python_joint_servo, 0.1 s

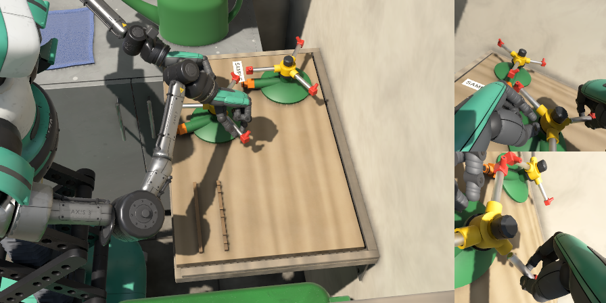R joints 66 -1 -68 86 12 -96 30, 525 97 90, 22 -41 -88, 88 47 0, 1, tips 15 35 124, 16 56 125, 7 45 63, -10 42 56, -22 42 51. L joints 93 95 -118 134 -15 -21 163, 454 226 92, 42 -76 -49, -87 -49 0, 0, tips 15 -38 124, 16 -56 125, 6 -44 74, -10 -40 66, -21 -39 60. Torso joints 263. Base. Camera 436 -788 1191, 4 60 -80, 100 -6 1
right.servo_j([1.153, -0.024, -1.191, 1.506, 0.216, -1.668, 0.520])
right.gripper.move(0.001)
right.move_thumb(0.015, 0.035, 0.124)
right.move_index(0.016, 0.056, 0.125)
right.move_middle(0.007, 0.045, 0.063)
right.move_ring(-0.010, 0.042, 0.056)
right.move_little(-0.022, 0.042, 0.051)
left.servo_j([1.627, 1.661, -2.065, 2.335, -0.266, -0.371, 2.844])
left.gripper.move(0.000)
left.move_thumb(0.015, -0.038, 0.124)
left.move_index(0.016, -0.056, 0.125)
left.move_middle(0.006, -0.044, 0.074)
left.move_ring(-0.010, -0.040, 0.066)
left.move_little(-0.021, -0.039, 0.060)
torso.move(0.263)
base.move(0.000, 0.000, 0.000)

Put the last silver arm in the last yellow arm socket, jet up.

right.servo_j([1.180, -0.036, -1.224, 1.493, 0.232, -1.678, 0.575])
right.gripper.move(0.000)
right.move_thumb(0.017, 0.048, 0.120)
right.move_index(0.018, 0.042, 0.119)
right.move_little(-0.021, 0.042, 0.050)
left.servo_j([1.629, 1.636, -2.072, 2.333, -0.279, -0.394, 2.862])
left.move_index(0.016, -0.056, 0.126)
torso.move(0.262)
